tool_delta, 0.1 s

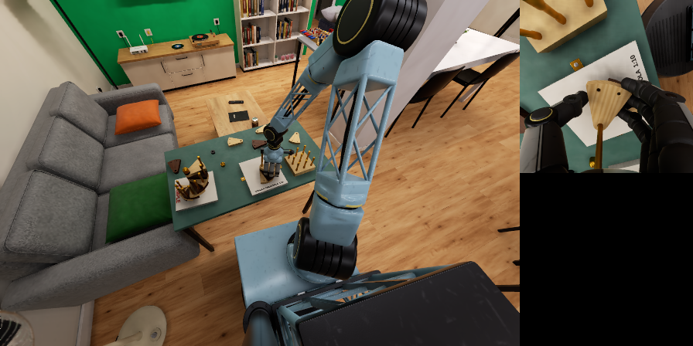R 70 801 576, 0 100 -2, -13 -2 -99, 67, tips 0 -43 175, 30 33 178, 0 47 178, -30 33 178. Base. Camera 1639, 0 83 56, 100 0 0

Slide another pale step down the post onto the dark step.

R500499488500500500503t500499500i500502500m500501500r500502500 B500500500
